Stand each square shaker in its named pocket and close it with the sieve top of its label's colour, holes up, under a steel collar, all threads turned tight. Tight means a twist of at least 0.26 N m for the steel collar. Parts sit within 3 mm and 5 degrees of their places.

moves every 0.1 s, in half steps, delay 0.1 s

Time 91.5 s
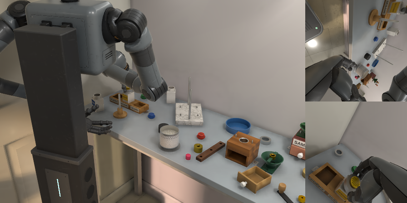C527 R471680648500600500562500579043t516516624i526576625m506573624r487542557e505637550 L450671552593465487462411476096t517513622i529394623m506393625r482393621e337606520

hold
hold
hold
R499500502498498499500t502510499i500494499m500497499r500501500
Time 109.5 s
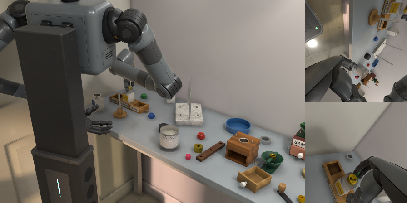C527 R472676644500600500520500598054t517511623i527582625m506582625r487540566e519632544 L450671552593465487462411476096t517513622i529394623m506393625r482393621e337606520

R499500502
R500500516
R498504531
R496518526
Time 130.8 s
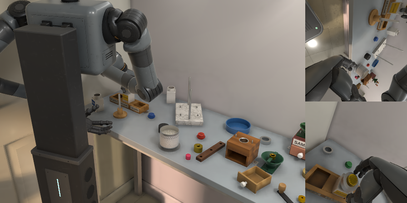C527 R473680645500600500577500564056t517511623i527583625m506583625r487540567e500638551 L450671552593465487462411476096t517513622i529394623m506393625r482393621e337606520

R498500503500498500500
R496500507500494500500
R493500508500492500500
R493500508500486500500
R493500508500470500500
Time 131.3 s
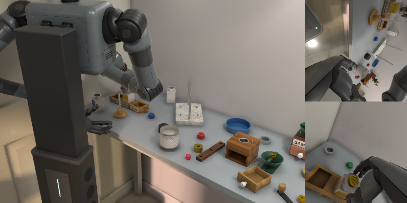C527 R472680646500600500575500566056t517511623i527583625m506583625r487540567e500638551 L450671553593465487462411476096t517513622i529394623m506393625r482393621e337606520

R496500507502450501500e550488490
R497500505502430501500e574478486
R495500504499418502500
R496500502499428502500
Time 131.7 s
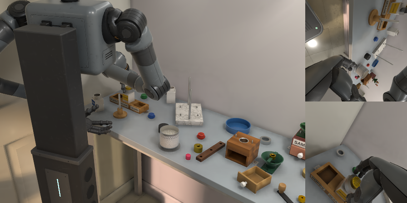C527 R471680648501600500547500588056t517511623i527583625m506583625r487540567e510635550 L450671553593465487462411476096t517513622i529394623m506393625r482393621e337606520

R498500499502448501500
R498500499502472501500
R500498500
hold
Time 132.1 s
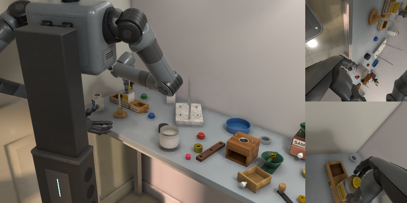C527 R471680648501600500509500600056t517511623i527583625m506583625r487540567e520631548 L450671553593465487462411476096t517513622i529394623m506393625r482393621e337606520

hold
Rt500503500i500497500m500497500
Rt500505500i500495500m500495500
Rm500495500
Rt500505500i500495500m500495500
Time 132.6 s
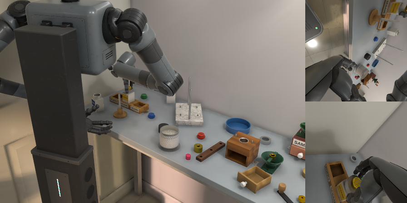C527 R471680648500600500509500600052t517513623i527581625m506580625r487540567e520630548 L450671553593465487462411476096t517513622i529394623m506393625r482393621e337606520

Rt500499500i500495500m500495500
Ri500495500m500498500
Rt500501500i500500501
Rt501517498i500495499m500494498r500500498
